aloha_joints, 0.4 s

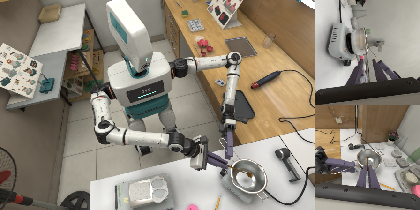R joints 104 1 -98 66 -80 37 9, 613 203 192, 42 67 -61, 85 -53 0, 8. L joints 85 81 -111 115 -85 -21 75, 570 267 132, 86 -50 -4, 5 0 100, 38. Torso joints 203. Base. Camera 781 -63 990, -59 10 -80, 32 94 -12
[1.486, 1.416, -1.940, 2.007, -1.486, -0.375, 1.316, 0.30, 1.818, 0.025, -1.712, 1.145, -1.404, 0.646, 0.149, 0.07, 0.203, 0.000, 0.000, 0.000]

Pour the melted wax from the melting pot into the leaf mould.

[1.481, 1.434, -1.941, 2.032, -1.476, -0.376, 1.296, 0.30, 1.745, -0.038, -1.734, 1.061, -1.428, 0.599, 0.120, 0.00, 0.203, 0.000, 0.000, 0.000]
